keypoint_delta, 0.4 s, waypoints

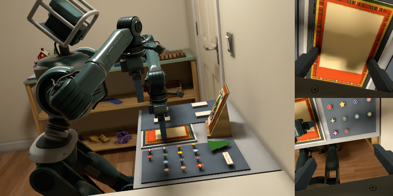R -68 293 999, -1 100 2, 6 2 -100, 110. L -13 508 1173, -1 100 0, -1 0 -100, 95. Base. Camera 535, -4 30 95, 99 15 0

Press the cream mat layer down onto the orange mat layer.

L500498500500500500500500500 B500500500
